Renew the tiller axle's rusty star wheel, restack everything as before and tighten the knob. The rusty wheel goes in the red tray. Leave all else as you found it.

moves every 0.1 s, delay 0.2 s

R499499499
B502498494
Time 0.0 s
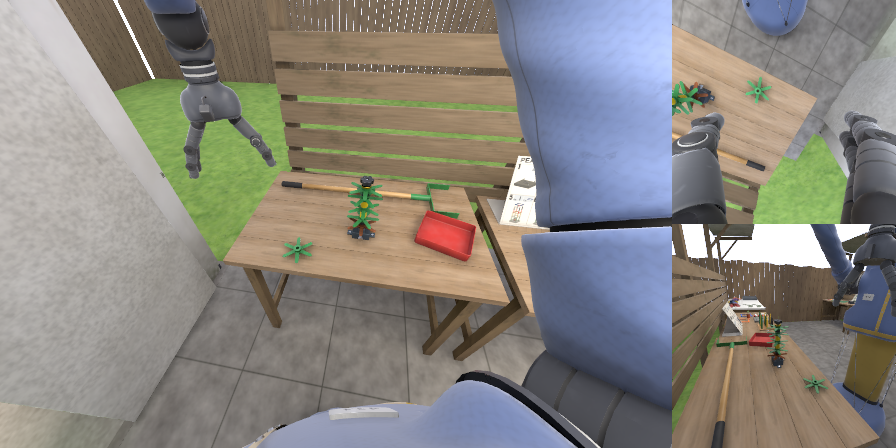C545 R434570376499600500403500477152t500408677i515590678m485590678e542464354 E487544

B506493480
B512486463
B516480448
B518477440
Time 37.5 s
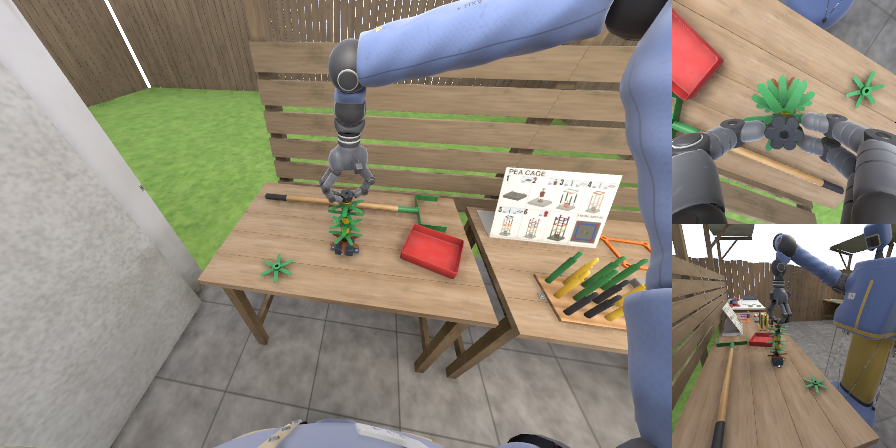C543 R507606396500600500403500475037t500468660i515528660m485528660e601491349 E501543

R498498499500455500500t500510496i500497498m500497498
R499498499500450500500t500517494i500494497m500494497e494488495
R500499499500449500500t500519492i500490495m500491496
R499498498500449500500t500516493e493488495
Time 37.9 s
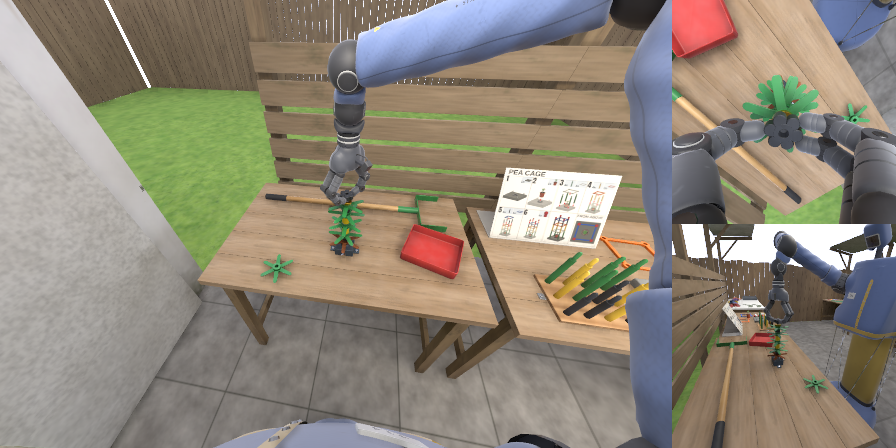C543 R507607396500600500420500440036t500467660i515526660m485525660e600488348 E501543

R499498498500450500500i500488495
R499498498500450501500e493487495
R499498498500450501500
R499498498500450500500
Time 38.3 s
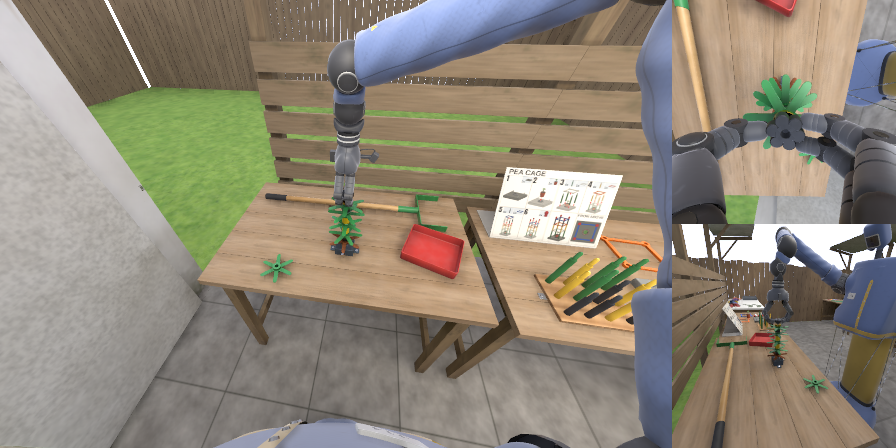C543 R507606396500600500491500400032t500471660i515527660m485524659e597482346 E501543

R500498498500450500500e491487494
R500498498500450501500
R500498498500450501500e491486493
R500498499500450501500
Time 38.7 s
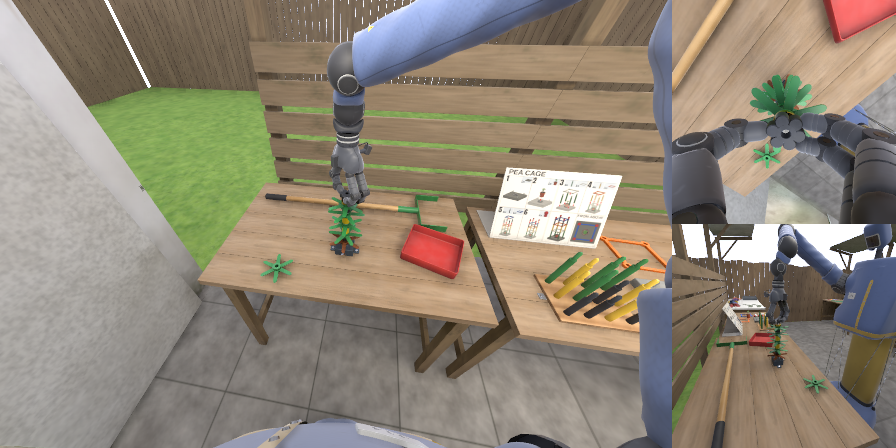C543 R506607396500600499560499420032t500471659i515527660m485524659e593476343 E501543

R500498499500450500500
R500498500500450501500e488486492
R500498500500449501500
R500497500500447501500
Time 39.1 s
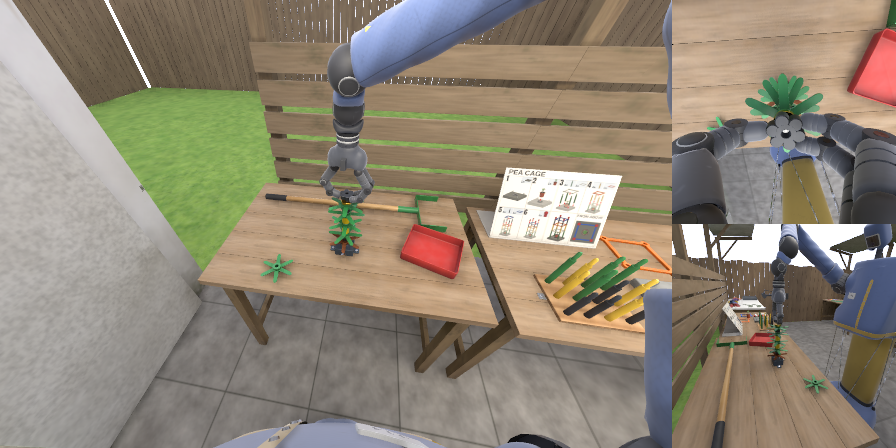C543 R506607395500600499598499481032t500471659i515527660m485524659e588470340 E501543

R500498500500447501500
R499498500500448501500e484486492
R499498500500448500500
R499497500500449500500
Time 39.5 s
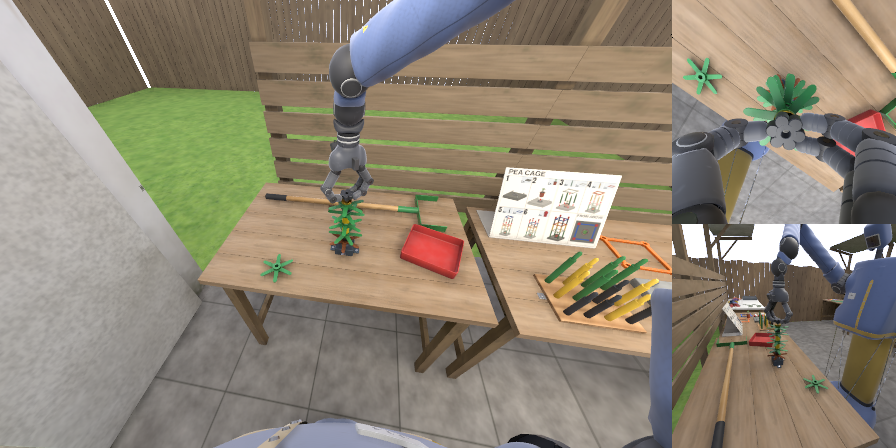C543 R507606395500600499584500555032t500471660i515527660m485524659e583464336 E501543

R498497500500458501500e492494496
R498496500500470501500e503503501
R498496500500484500500e507507505
R498497500500494500500e504505504
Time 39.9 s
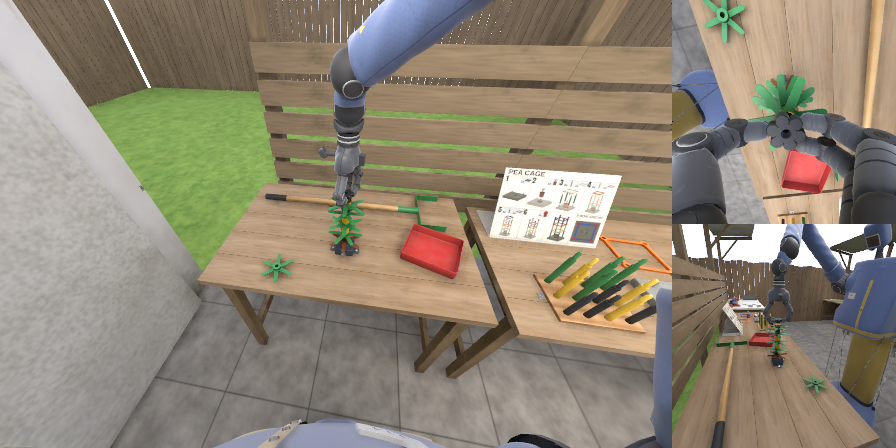C543 R507606395501600500537500593032t500471660i515527660m485524659e577458332 E501543

hold
hold
R498495500
R498490500
